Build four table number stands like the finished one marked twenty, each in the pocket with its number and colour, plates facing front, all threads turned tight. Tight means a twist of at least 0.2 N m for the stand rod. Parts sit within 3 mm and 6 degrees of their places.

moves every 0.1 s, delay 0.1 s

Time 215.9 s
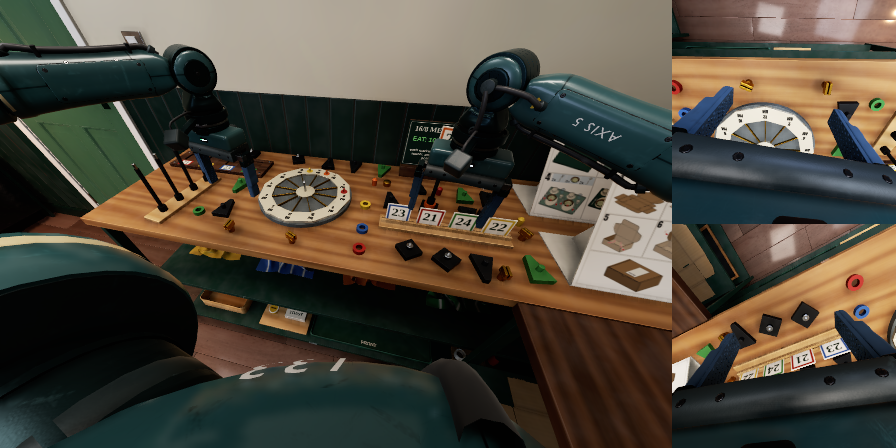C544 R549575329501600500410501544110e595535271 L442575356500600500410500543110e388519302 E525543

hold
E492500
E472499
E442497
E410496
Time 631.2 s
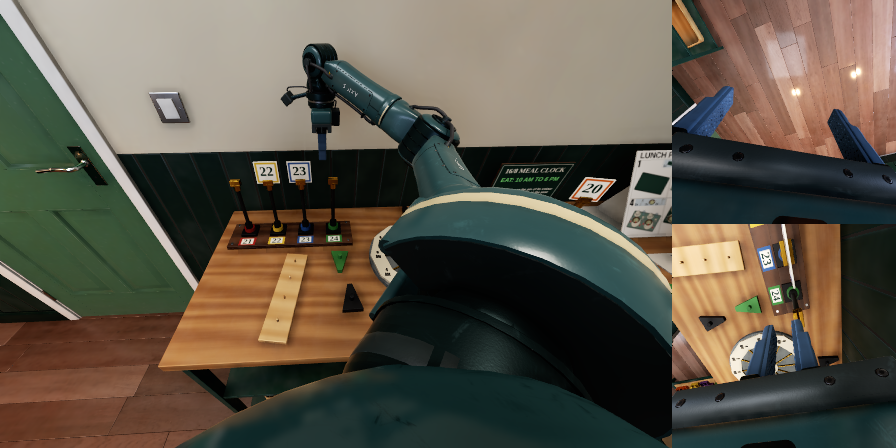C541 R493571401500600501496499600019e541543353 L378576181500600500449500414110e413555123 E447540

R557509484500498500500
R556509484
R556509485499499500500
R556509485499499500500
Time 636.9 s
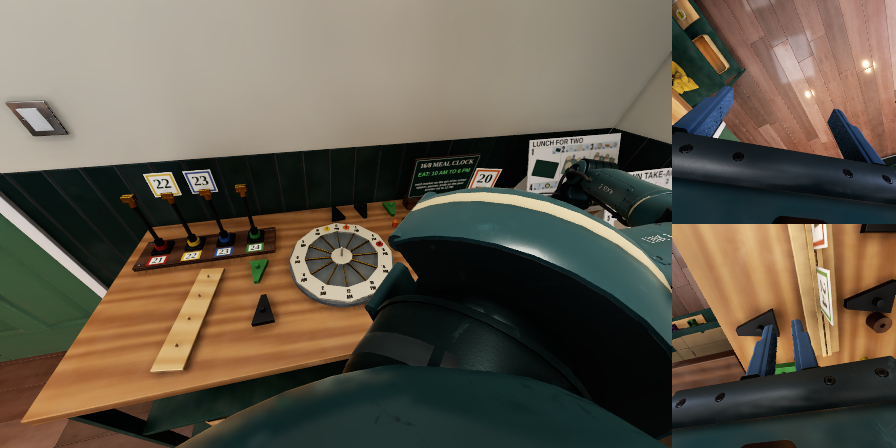C541 R638619359500600500484500599019e603550294 L378576181500600500449500414110e413555123 E447540

hold
hold
hold
hold
R495501511500499500500
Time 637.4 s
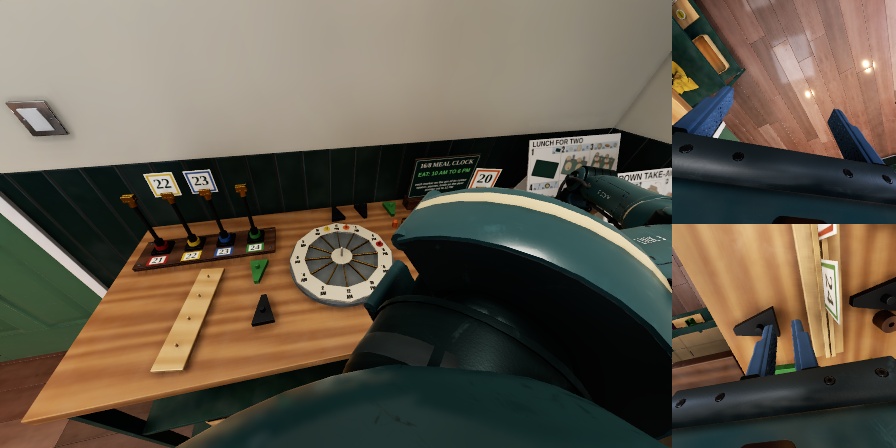C541 R640621358500600500484500599019e603552294 L378576181500600500449500414110e413555123 E447540

R489502523
R485503531
R484505533
R488511524
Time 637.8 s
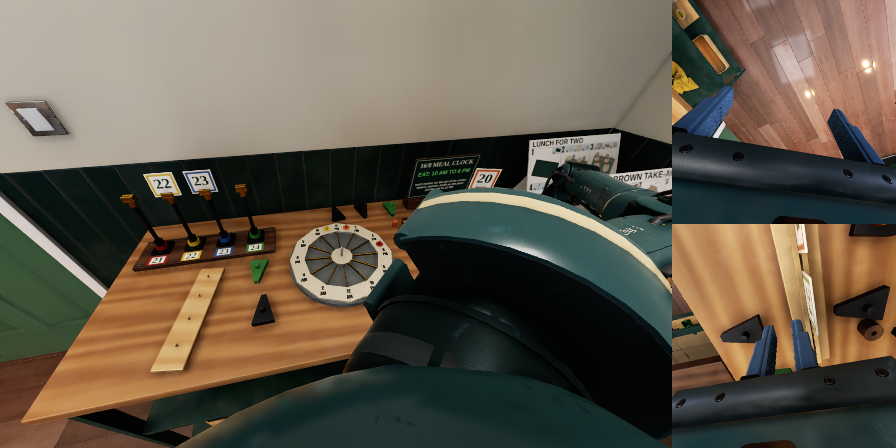C541 R636622367500600500483500599019e601552302 L378576181500600500449500414110e413555123 E447540

R494518513
R498520504
R499517501
R500510500
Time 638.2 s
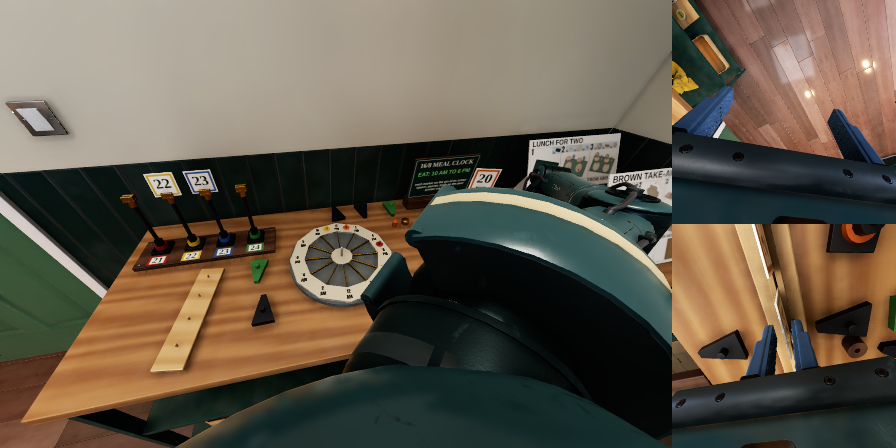C541 R632629374500600500483500599019e597556310 L378576181500600500449500414110e413555123 E447540

hold
hold
hold
R500500500500499500481
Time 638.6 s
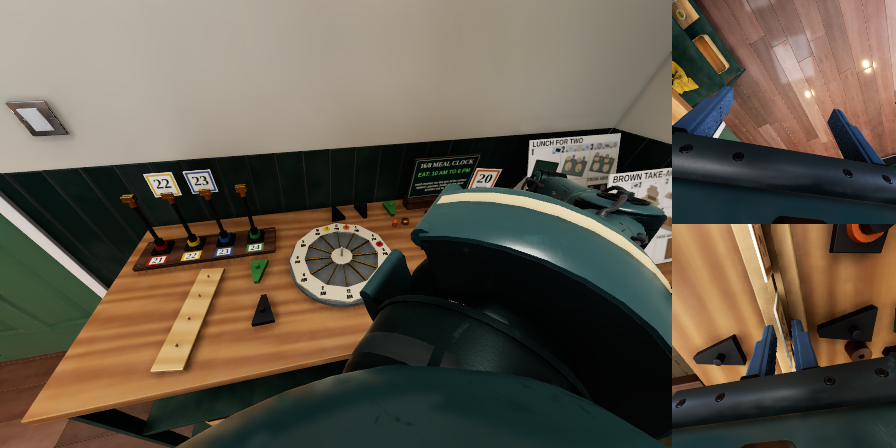C541 R632631374500600500483500598019e596557311 L378576181500600500449500414110e413555123 E447540

hold
hold
hold
hold
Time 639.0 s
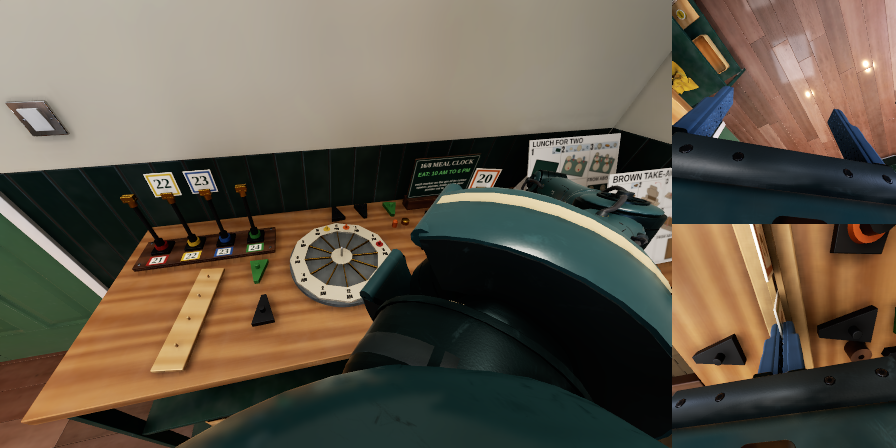C541 R632631374500600500482500598001e596557311 L378576181500600500449500414110e413555123 E447540

hold
R500489500e502498497
R500476500
R501463499
R501453499
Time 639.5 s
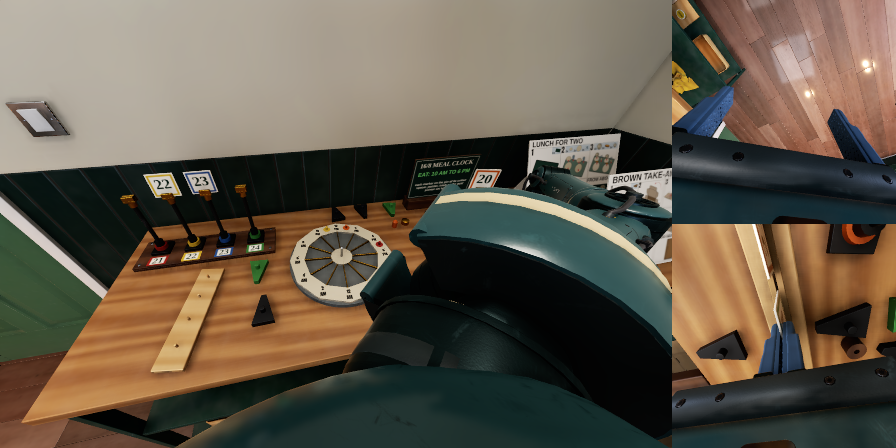C541 R632627374500600500482500598001e597556309 L378577181499600500449500414110e413555123 E447540

R500447500
R499445500e504477496
R496446497e503479492
R492449492e505479486
